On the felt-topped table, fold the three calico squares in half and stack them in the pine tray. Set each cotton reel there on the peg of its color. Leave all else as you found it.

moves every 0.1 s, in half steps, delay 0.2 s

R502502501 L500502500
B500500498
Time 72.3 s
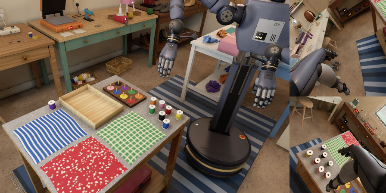C536 R539626483500600500469500405096t515488623i521606624m504606625r487607622l472604602e548526566 L640634446500600500531500595096t515512623i521394624m504394625r487393622l472396602e721587436

B500500493
R500504500 B501500486
B501500478
R499504502 B501500471
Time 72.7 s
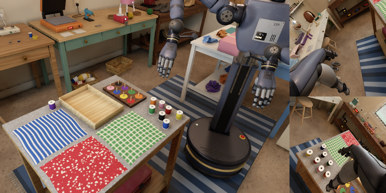C536 R538626485500600500468500405096t515488623i521606624m504606625r487607622l472604602e548526567 L639634446500600500532500595096t515512623i521394624m504394625r487393622l472396602e720587435

B501500465
L499502502 B502500459
R499502502 B503500453
B503500447
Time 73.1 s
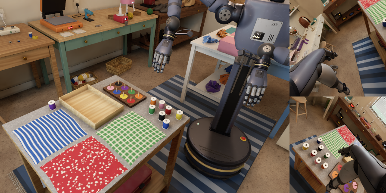C536 R532626497500600500460500408096t515488623i521606624m504606625r487607622l472604602e549526577 L629634450500600500540500591096t515512623i521394624m504394625r487393622l472396602e711587432

B503500441
L499502502 B502500436
R501502502 B503500432
B503500428
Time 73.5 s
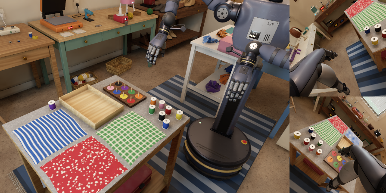C536 R525626520500600500445500416096t515488623i521606624m504606625r487607622l472604602e555526595 L613634458500600500555500584096t515512623i521394624m504394625r487393622l472396602e692587427

R502502501 L500502500 B504500424
B504500421
B504500419
L499502502 B503500417
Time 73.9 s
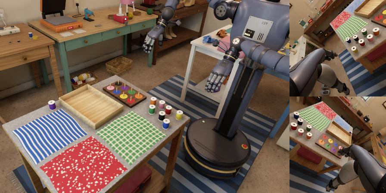C536 R522626553500600500428500430096t515488623i521606624m504606625r487607622l472604602e567526619 L593634473500600500572500570096t515512623i521394624m504394625r487393622l472396602e664587425

B504500415
B504500414
B504500414
B504500415
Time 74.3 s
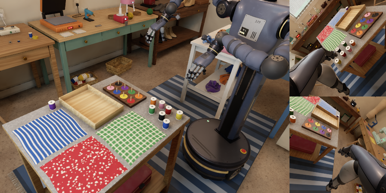C536 R528626595500600500412500453096t515488623i521606624m504606625r487607622l472604602e592526647 L574634497500600500588500547096t515512623i521394624m504394625r487393622l472396602e625587433

R502502501 B504500416
B504500417
B504500420
B504500423
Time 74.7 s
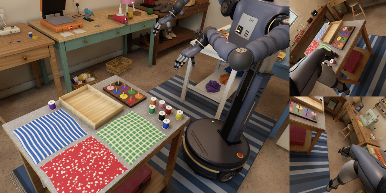C536 R541626625500600500404500474096t515488623i521606624m504606625r487607622l472604602e612526660 L565634520500600500596500526096t515512623i521394624m504394625r487393622l472396602e604587444

B503500426
B503500429
B503500434
R501502498 B503500439
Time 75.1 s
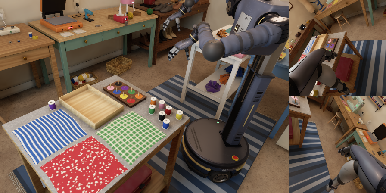C536 R561626652500600500400500496096t515488623i521606624m504606625r487607622l472604602e639526671 L560634545500600500600500504096t515512623i521394624m504394625r487393622l472396602e581587462

B503500445
L499502498 B503500451
R499504498 B502500457
B502500462
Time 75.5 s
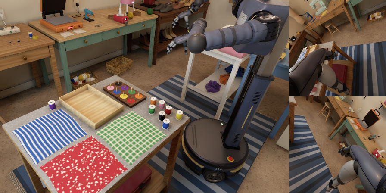C536 R580626670500600500401500514096t515488623i521606624m504606625r487607622l472604602e661526674 L560634564500600500599500486096t515512623i521394624m504394625r487393622l472396602e565587480

R501502498 L501502498 B501500469
R501502498 L501502498 B501500476
B501500483
R497502495 L499502496 B501500490
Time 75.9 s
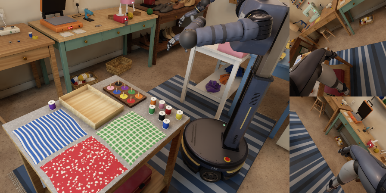C536 R593626679500600500403500525096t515488623i521606624m504606625r487607622l472604602e675526675 L562634576500600500597500475096t515512623i521394624m504394625r487393622l472396602e558587493

B501500496
B507500500
L500502500 B518500501
B530500500
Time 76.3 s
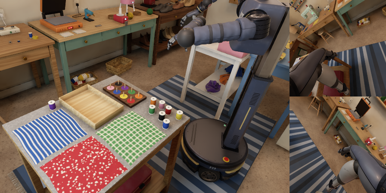C536 R596626680500600500404500527096t515488623i521606624m504606625r487607622l472604602e680526675 L563634578500600500596500473096t515512623i521394624m504394625r487393622l472396602e556587496

B540500498
B548500498
B556500498
B561500498
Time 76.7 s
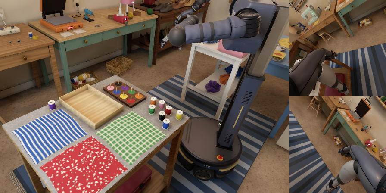C536 R582626684500600500404500527096t515488623i521606624m504606625r487607622l472604602e668526678 L549634582500600500596500473096t515512623i521394624m504394625r487393622l472396602e545587499

B565499498
B567499498
B568500500
R500504500 B565500502
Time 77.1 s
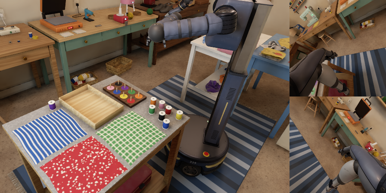C536 R554626693500600500404500528096t515488623i521606624m504606625r487607622l472604602e638526687 L520634591500600500596500472096t515512623i521394624m504394625r487393622l472396602e513587509

B561500500
B555500499
B548500499
B539500499
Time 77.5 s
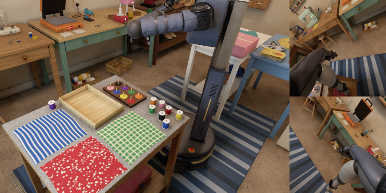C536 R531626699500600500404500528096t515488623i521606624m504606625r487607622l472604602e617526692 L497634597500600500596500472096t515512623i521394624m504394625r487393622l472396602e493587515

B528500499
B517500500
hold
B502500506
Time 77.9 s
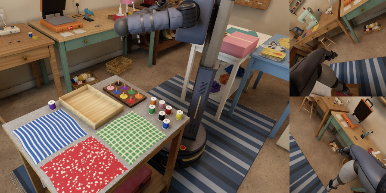C536 R516626704500600500404500528096t515488623i521606624m504606625r487607622l472604602e601526697 L482634602500600500596499472096t515512623i521394624m504394625r487393622l472396602e476587520

B501500514
B503500525
R494504498 B504500534
B505500542
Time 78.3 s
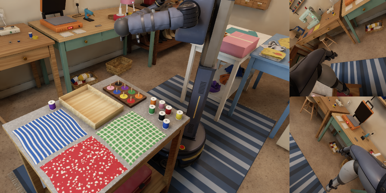C536 R513626702500600500403500525096t515488623i521606624m504606625r487607622l472604602e597526698 L481634600500600500597500474096t515512623i521394624m504394625r487393622l472396602e475587518

R497502497 L499504498 B506500549
L501502496 B507500556
B508500562
R499504498 B509500568
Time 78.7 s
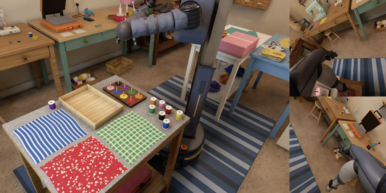C536 R493626692500600500401500513096t515488623i521606624m504606625r487607622l472604602e579526699 L475634586500600500599500487096t515512623i521394624m504394625r487393622l472396602e479587506

B510500573
R499502496 B510500578
B510501581
B510501583
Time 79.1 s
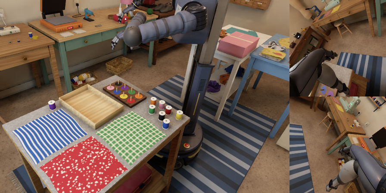C536 R465626670500600500400500492096t515488623i521606624m504606625r487607622l472604602e550526695 L470634563500600500600500508096t515512623i521394624m504394625r487393622l472396602e490587486

B510501583
L501502498 B510501582
B511501581
B511501579
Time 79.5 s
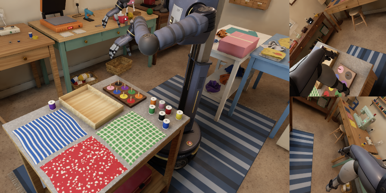C536 R440626638500600500405500468096t515488623i521606624m504606625r487607622l472604602e516526683 L471634535500600500595500532096t515512623i521394624m504394625r487393622l472396602e509587466

B510501576
B509501571
R502502501 B508501565
B507501559
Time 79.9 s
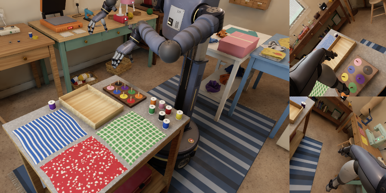C536 R422626598500600500417500444096t515488623i521606624m504606625r487607622l472604602e481526659 L479634507500600500583500556096t515512623i521394624m504394625r487393622l472396602e537587448

B507500552
R501502502 L499502502 B506500544
L499502502 B505500537
B503500529
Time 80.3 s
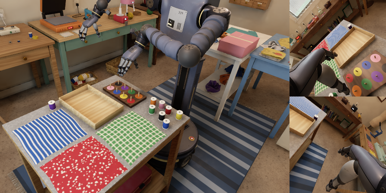C536 R417626572500600500427500432096t515488623i521606624m504606625r487607622l472604602e465526641 L487634491500600500573500568096t515512623i521394624m504394625r487393622l472396602e554587443

R501502502 B502500519
B501500509
R501504504 L499502504
hold
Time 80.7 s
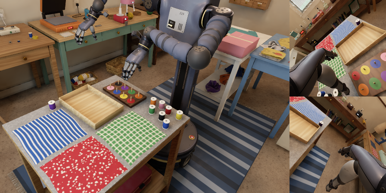C536 R416626562500600500431500427096t515488623i521606624m504606625r487607622l472604602e460526634 L491634485500600500569500573096t515512623i521394624m504394625r487393622l472396602e560587441

hold
hold
hold
hold
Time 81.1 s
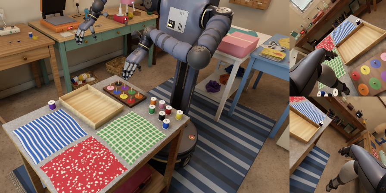C536 R416626563500600500431500427096t515488623i521606624m504606625r487607622l472604602e460526634 L491634486500600500569500573096t515512623i521394624m504394625r487393622l472396602e560587441

Re506502510
Re506518522
Re507526529
Re506530531
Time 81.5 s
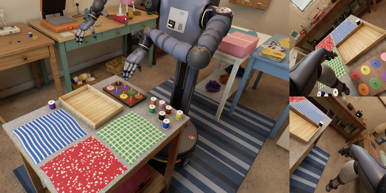C536 R416626563500600500431500427096t515488623i521606624m504606625r487607622l472604602e460527635 L491634486500600500569500573096t515512623i521394624m504394625r487393622l472396602e560587441

Re506532531
Re507534529
Re507538529
Re506536524
